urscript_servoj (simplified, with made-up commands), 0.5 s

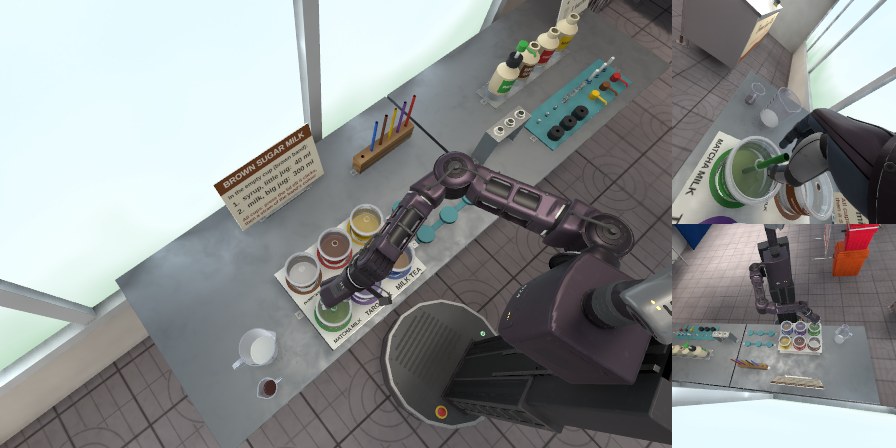R joints 84 4 -100 91 60 -48 39, 455 195 212, 1 2 -100, 51 86 2, 15, tips 12 20 105, 13 59 106, 5 36 62, -9 35 54, -19 34 49. Torso joints 742. Base. Camera 362 353 1186, 20 -32 -93, -82 -57 2
servoj([1.4655, 0.0626, -1.7382, 1.5841, 1.0527, -0.8388, 0.6883])
rq_move(209)
set_thumb([0.012, 0.020, 0.105])
set_index([0.013, 0.059, 0.106])
set_middle([0.005, 0.036, 0.062])
set_ring([-0.009, 0.035, 0.054])
set_little([-0.019, 0.034, 0.049])
set_torso([0.742])
set_base([0.000, 0.000, 0.0000])

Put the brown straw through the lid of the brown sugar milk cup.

servoj([1.5668, 0.2275, -1.6938, 1.7308, 1.1001, -0.9169, 0.7703])
set_index([0.012, 0.059, 0.106])
set_middle([0.005, 0.037, 0.061])
set_ring([-0.009, 0.034, 0.055])
set_little([-0.018, 0.033, 0.050])
set_base([0.000, 0.000, 0.0001])
